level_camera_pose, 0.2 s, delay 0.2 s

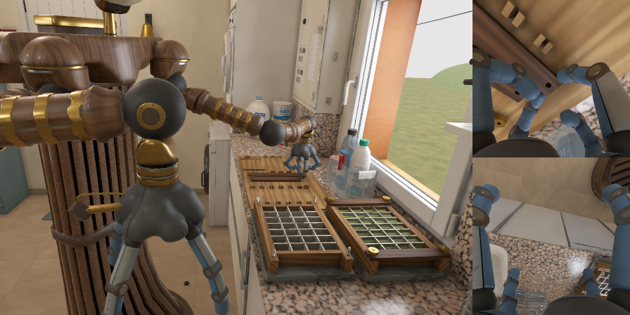R -104 373 412, 0 100 0, 45 0 89, 195, tips 0 -110 179, 109 0 179, 0 109 179, -109 0 179. L 381 668 1564, 0 100 0, -7 0 100, 38, tips 0 27 176, 34 0 132, -1 -31 178, -34 0 133. Base. Camera 697, 1 35 94, 100 -4 0
R474593353500600500545500589195t500500500i500500500m500500500r500500500 L595667641500600500493500600038t500500500i500500500m500500500r500500500 B500500500

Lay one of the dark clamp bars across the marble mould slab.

L596667641500600500493500600022t500496497i500500501m504503500r500500501
